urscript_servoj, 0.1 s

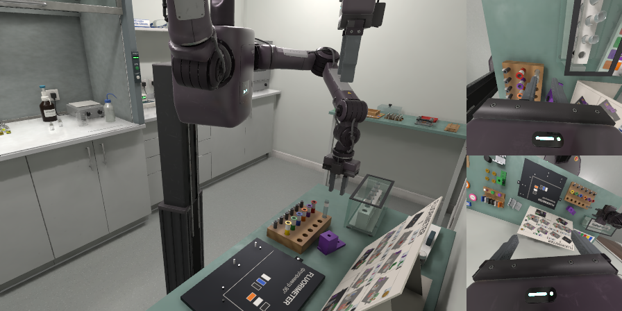R joints -5 146 32 109 -84 59 132, 391 -267 587, 0 0 -100, 0 100 0, 110. L joints 89 25 -117 95 -63 -4 45, 453 99 150, 1 0 -100, 91 -41 1, 29. Torso joints 930. Base. Camera 348 -857 639, -26 89 -38, 96 29 2
servoj([-0.0837, 2.5488, 0.5672, 1.9022, -1.4631, 1.0268, 2.3106]) # right
rq_move(0) # right
servoj([1.5466, 0.4341, -2.0341, 1.6499, -1.0960, -0.0658, 0.7803]) # left
rq_move(187) # left
set_torso([0.930])
set_base([0.000, 0.000, 0.0000])

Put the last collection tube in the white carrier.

servoj([-0.0854, 2.5499, 0.5671, 1.8999, -1.4628, 1.0267, 2.3105]) # right
servoj([1.5095, 0.4276, -2.0378, 1.6980, -1.0826, -0.1195, 0.8217]) # left
set_base([0.000, 0.000, 0.0001])
